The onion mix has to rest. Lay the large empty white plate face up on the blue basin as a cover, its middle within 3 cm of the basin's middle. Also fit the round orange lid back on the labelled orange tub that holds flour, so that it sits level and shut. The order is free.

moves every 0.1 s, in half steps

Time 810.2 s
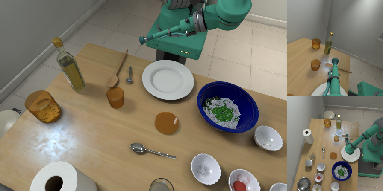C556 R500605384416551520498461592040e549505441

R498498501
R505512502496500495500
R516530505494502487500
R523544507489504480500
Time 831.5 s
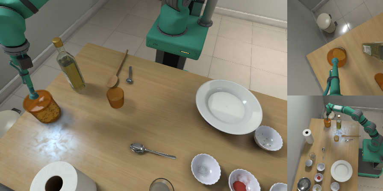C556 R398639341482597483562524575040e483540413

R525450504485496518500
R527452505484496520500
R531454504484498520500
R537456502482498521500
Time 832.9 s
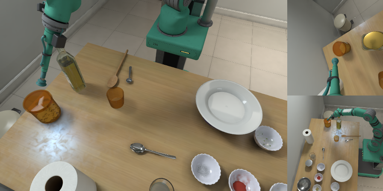C556 R413620341457581460547558567040e509516431

hold
R501496502
hold
hold
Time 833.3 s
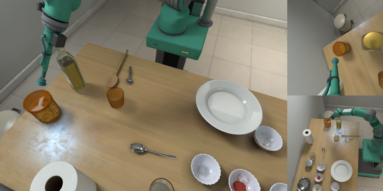C556 R413620342457581460547558567040e509515432

hold
hold
hold
hold
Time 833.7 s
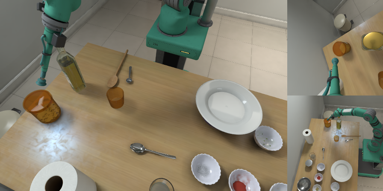C556 R413620342457581460547558567040e509515432

done
